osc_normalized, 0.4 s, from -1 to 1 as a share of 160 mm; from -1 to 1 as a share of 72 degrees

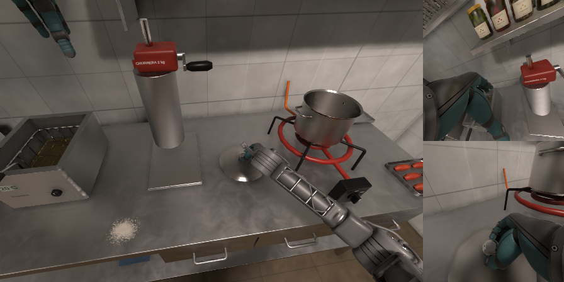R 652 -379 56, 51 26 -82, 43 -90 -1, 37, tips 15 18 125, 24 73 125, 6 68 125, -10 40 67. L 646 56 568, 6 -9 -99, -98 -17 -5, 96, tips 15 12 123, 21 -106 124, 4 -106 125, -13 -107 122. Base. Camera 235 -33 657, 65 -29 -70, -41 -91 0

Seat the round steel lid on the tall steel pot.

[0.000, 0.000, 0.000, 0.000, 0.000, 0.000, 0.61, 0.004, 0.078, -0.014, -0.007, -0.044, -0.008, 0.000, -0.024, -0.014, 0.000, -0.001, -0.030, 0.000, 0.000, 0.000, 0.000, 0.000, 0.000, -1.00, 0.000, 0.000, 0.000, 0.000, 0.000, 0.000, 0.000, 0.000, 0.000, 0.000, 0.000, 0.000, 0.000, 0.000, 0.000]
